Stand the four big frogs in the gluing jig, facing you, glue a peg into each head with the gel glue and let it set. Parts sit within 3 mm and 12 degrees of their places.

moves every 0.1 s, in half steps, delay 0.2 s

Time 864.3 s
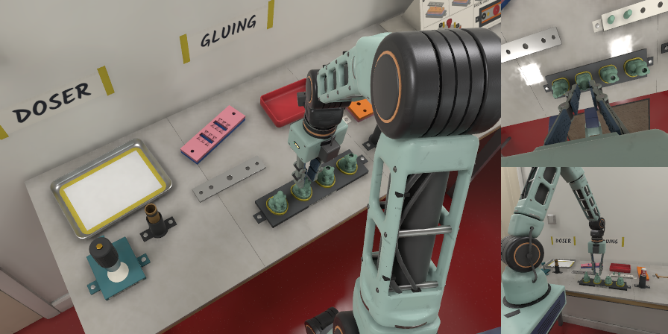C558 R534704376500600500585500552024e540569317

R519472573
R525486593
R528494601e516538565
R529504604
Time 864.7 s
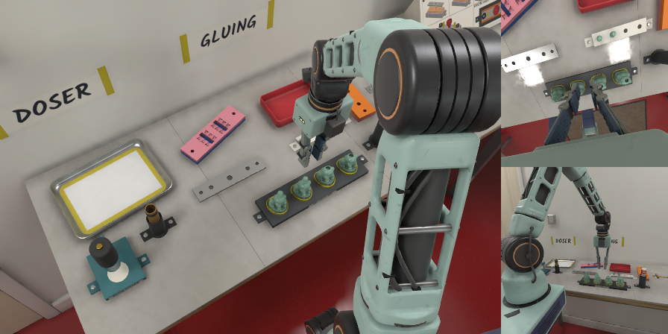C558 R537696388500600500585500552024e541569319

R530516605
R525534593
R522550573
R514558546
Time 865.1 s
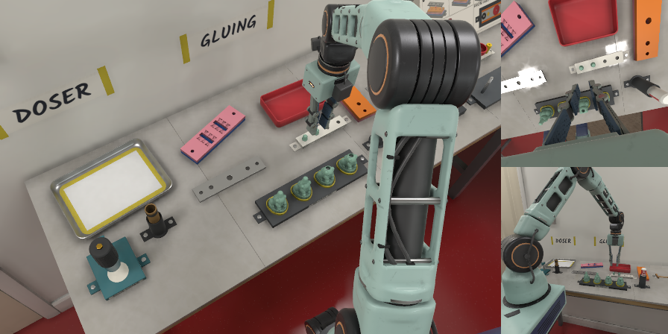C558 R544698410500600499585501552024e544580334

R505554521
R500532506
hold
R500500500
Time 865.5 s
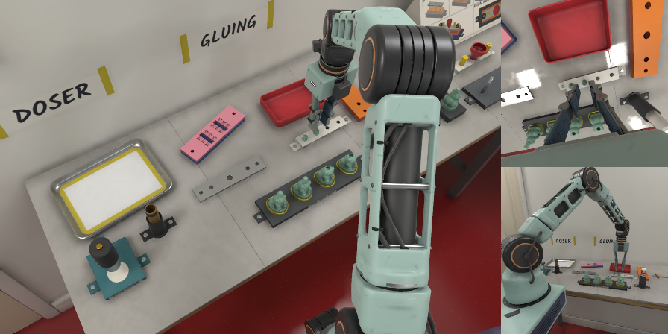C558 R546709419500600499585501552024e546591346

hold
hold
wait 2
R500514500
R500526500
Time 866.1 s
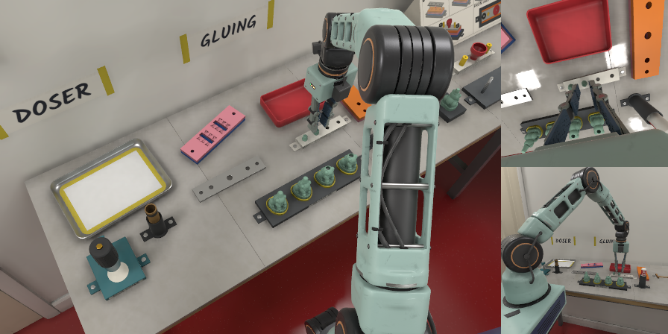C558 R546710419500600500585500552024e546591346

R501526499
R501518499
R500510500
hold
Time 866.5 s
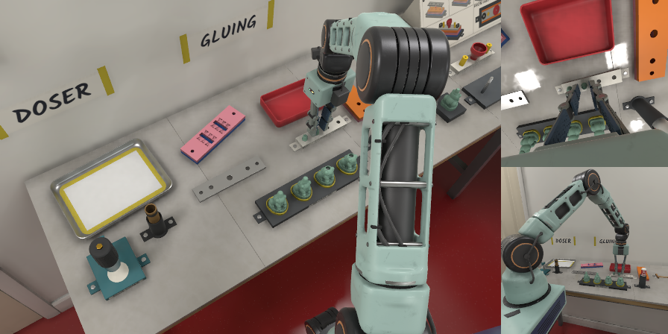C558 R546714419500600500585500552024e546593347

R500500500
R499500499500500500483
hold
R500500500
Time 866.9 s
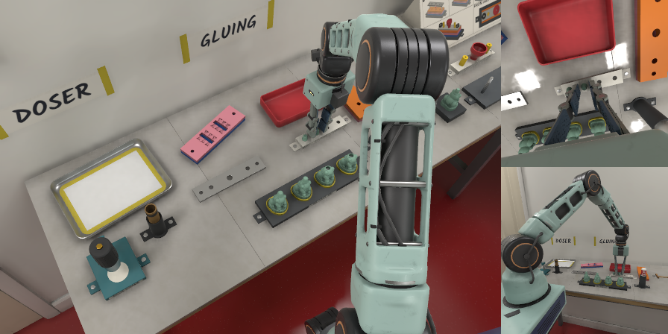C558 R546715419500600500585500552023e546594348

hold
hold
hold
hold
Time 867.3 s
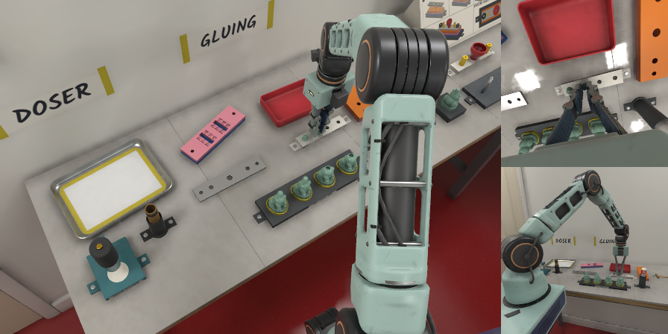C558 R546715419500600500585500552010e546594348

hold
R499468499
R500434494
R501416476
R502418458
R502438431
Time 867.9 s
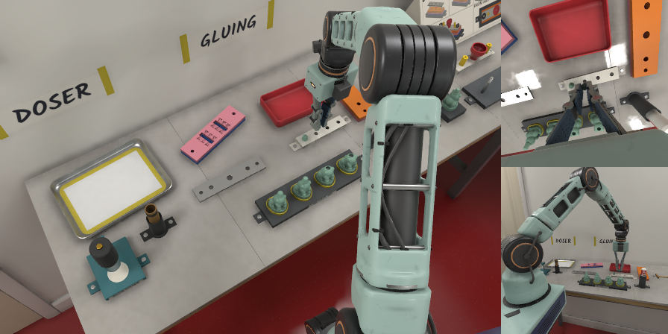C558 R546706418500600500585500552010e545590345

R503464409
R503488401
R501502402
R502516428
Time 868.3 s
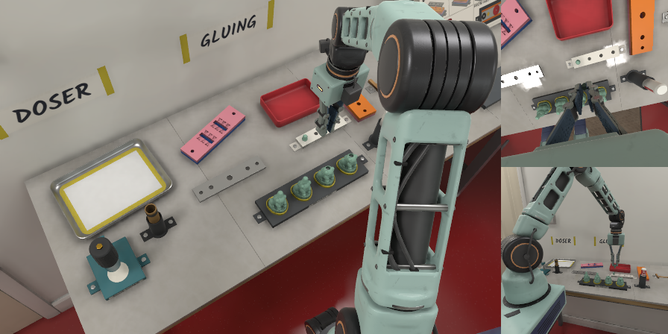C558 R547695401500600501585499552010e545577330

R503520456
R501516482
hold
R500502500
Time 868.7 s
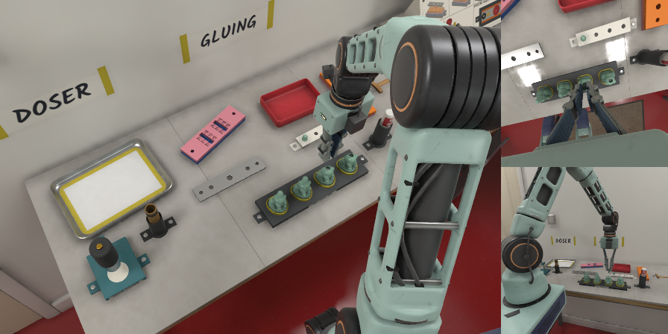C558 R547698387500600500585500552010e545571321

hold
hold
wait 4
R505506491
R509512484
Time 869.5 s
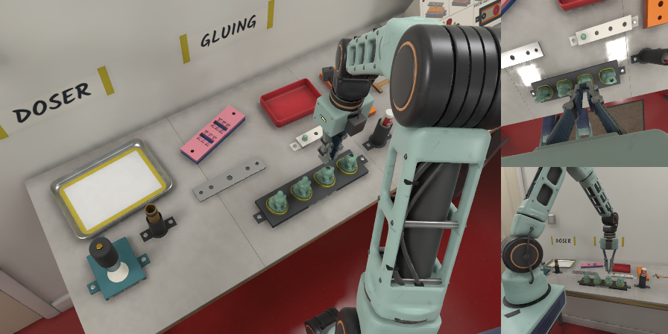C558 R547698387500600500585500552010e545571321

R508512488
R504510496
R500508500
R500506500
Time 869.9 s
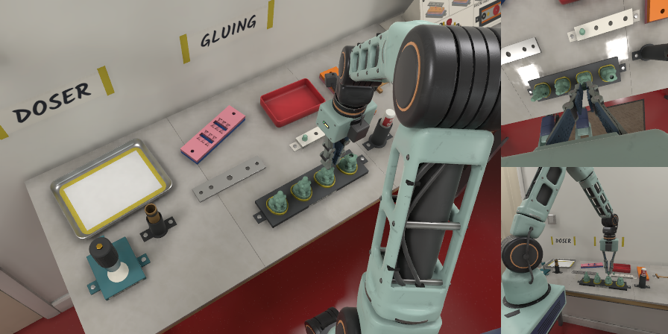C558 R548700385500600500585500552010e546570321

R500506500
R500508500
R500512500
R500514500
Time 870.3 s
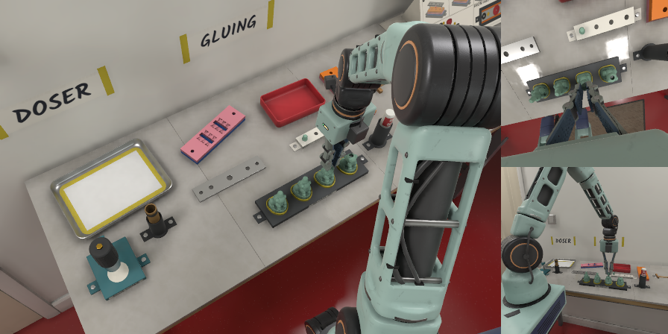C558 R548702385500600500585500552010e546571322

R500510500
hold
hold
R500504500500500500513
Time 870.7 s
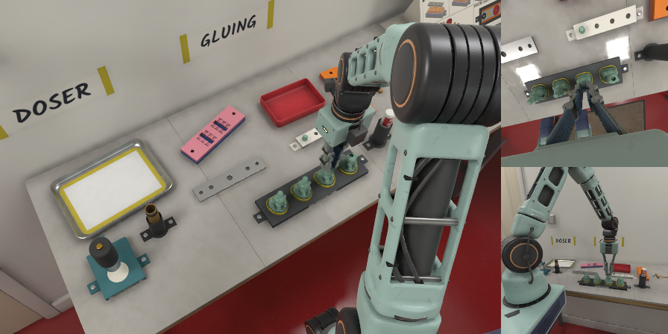C558 R548704385500600500585500552010e546572323

hold
hold
hold
hold
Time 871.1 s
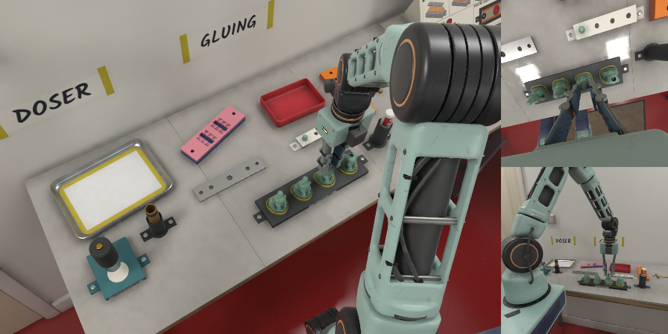C558 R548704385500600500585500552024e546572323

R500500500
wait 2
R499482504
R496464513
R486464539
R475478567
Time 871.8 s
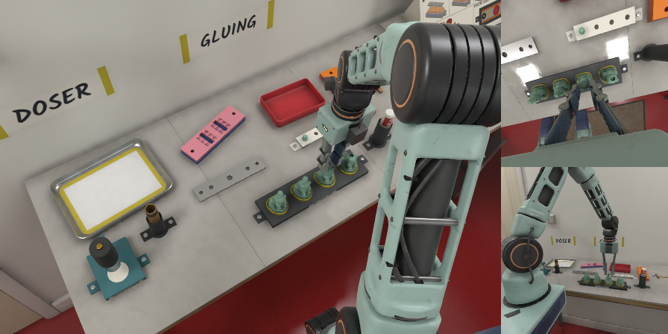C558 R548702386500600500585500552024e546572323

R469494589
R467506596
R469526586
R476544566
